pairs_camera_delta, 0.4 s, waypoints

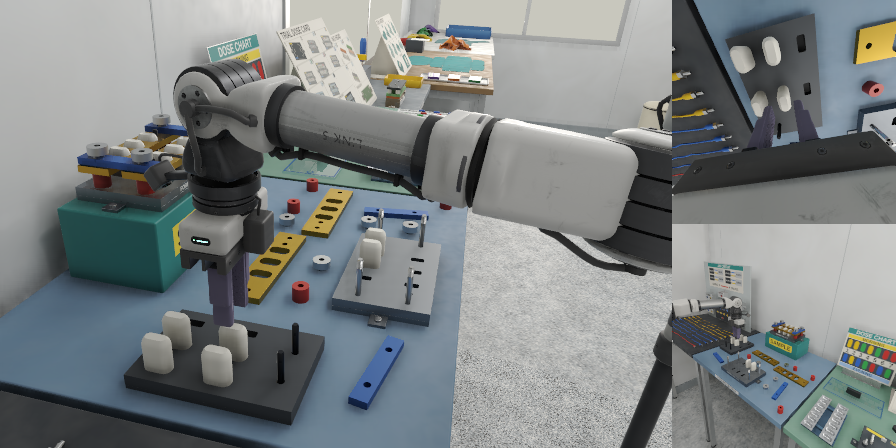R -114 88 591, -4 90 44, 24 -42 88, 28. Base. Camera 429, 4 -90 -44

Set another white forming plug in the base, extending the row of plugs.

position x=+0 y=+34 z=+16 rotation rx=-0.1 ry=-0.1 rz=+0.1 | base forward=+0 left=+0 turn_left=+0.0
